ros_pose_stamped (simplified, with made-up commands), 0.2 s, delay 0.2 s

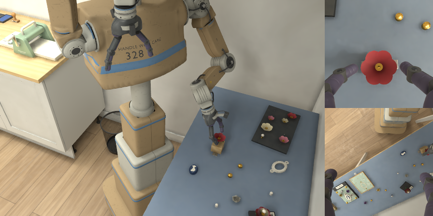R 299 -176 608, 0 0 -100, 0 100 0, 126, tips 0 -74 146, 0 74 147. L 359 208 91, 35 24 -91, 56 -83 0, 65, tips 0 41 146, 0 -41 146. Base. Camera 1043 -509 1148, -63 38 -68, 52 85 0
right_pose: {position: {x: 0.2988, y: -0.1758, z: 0.6080}, orientation: {x: 0.000, y: -1.000, z: -0.001, w: 0.001}}
right_gripper: {position: 0.1261}
right_thumb: {thumb_x: 0.0000, thumb_y: -0.0744, thumb_z: 0.1461}
right_index: {index_x: 0.0000, index_y: 0.0736, index_z: 0.1467}
left_pose: {position: {x: 0.3595, y: 0.2078, z: 0.0908}, orientation: {x: -0.934, y: -0.283, z: -0.207, w: 0.065}}
left_gripper: {position: 0.0653}
left_thumb: {thumb_x: 0.0000, thumb_y: 0.0413, thumb_z: 0.1460}
left_index: {index_x: 0.0000, index_y: -0.0406, index_z: 0.1463}
base: {forward: 0.0000, left: 0.0000, turn_left: 0.000}

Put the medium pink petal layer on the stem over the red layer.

left_pose: {position: {x: 0.3609, y: 0.2103, z: 0.1064}, orientation: {x: -0.934, y: -0.283, z: -0.207, w: 0.065}}
left_gripper: {position: 0.0558}
left_thumb: {thumb_x: 0.0000, thumb_y: 0.0365, thumb_z: 0.1460}
left_index: {index_x: 0.0000, index_y: -0.0356, index_z: 0.1463}
base: {forward: 0.0001, left: 0.0000, turn_left: 0.000}
